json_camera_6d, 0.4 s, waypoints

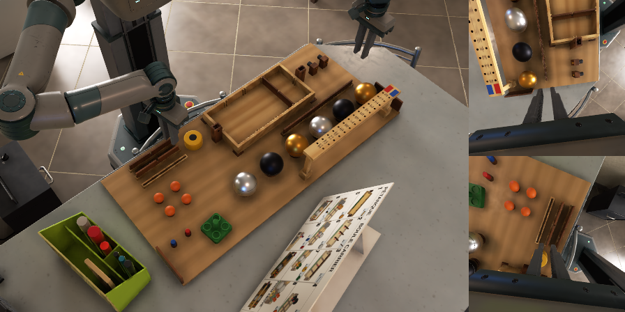R -187 -55 1411, 0 53 85, -79 -52 33, 18. L 400 -330 1504, 0 53 85, -65 -65 40, 20. Base. Camera 2181, 0 -53 -85
{"right": {"position": [-0.187, -0.055, 1.411], "rotation": [-0.618, 0.668, -0.414, -0.786, -0.525, 0.327], "gripper": 0.018}, "left": {"position": [0.400, -0.330, 1.504], "rotation": [-0.761, 0.552, -0.339, -0.648, -0.647, 0.401], "gripper": 0.020}, "base": [0.000, 0.000, 0.000]}

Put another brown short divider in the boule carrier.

{"right": {"position": [-0.236, -0.010, 1.420], "rotation": [-0.761, 0.550, -0.344, -0.648, -0.650, 0.396], "gripper": 0.018}, "left": {"position": [0.400, -0.330, 1.505], "rotation": [-0.761, 0.553, -0.339, -0.648, -0.648, 0.400], "gripper": 0.020}, "base": [0.000, 0.000, 0.000]}
